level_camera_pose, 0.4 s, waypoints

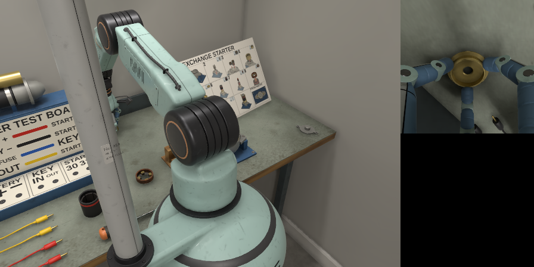R -371 724 1044, 0 100 0, -44 0 -90, 44, tips 0 -29 146, 27 16 146, -26 15 146. Base. Camera 744, 0 59 81, 100 1 0
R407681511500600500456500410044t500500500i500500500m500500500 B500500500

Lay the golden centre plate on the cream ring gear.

R407681511500600500456500410029t500510497i487492495m513493495
